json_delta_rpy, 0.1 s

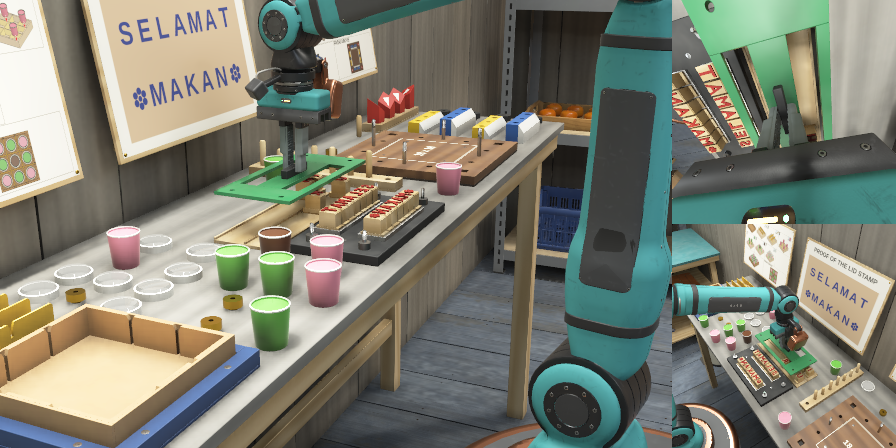R 560 -107 98, 1 0 -100, 100 -7 1, 12. Camera -34 1165 455, 36 -88 -31, -93 -38 -1

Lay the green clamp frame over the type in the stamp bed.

{"arm": {"position": {"x": -20.7, "y": 0.7, "z": 0.2}, "grip": 0.06}}
